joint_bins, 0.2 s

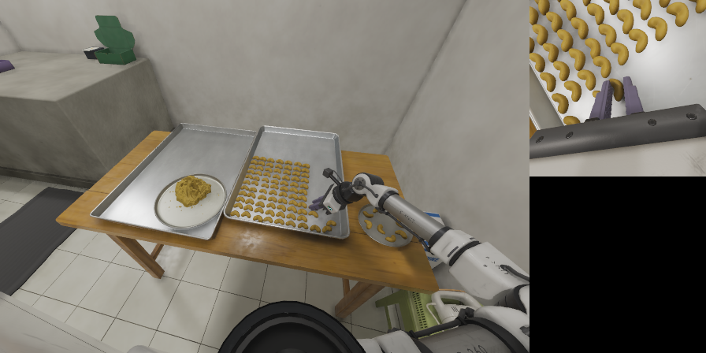R joints 68 88 -103 105 -70 52 -47, 741 -13 19, 16 55 -82, 96 -29 -1, 18. Torso joints 520. Base. Camera 248 25 615, 68 22 -70, 30 -95 0

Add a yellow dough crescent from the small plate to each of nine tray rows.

128 128 128 128 128 128 128 43 128 128 128 128
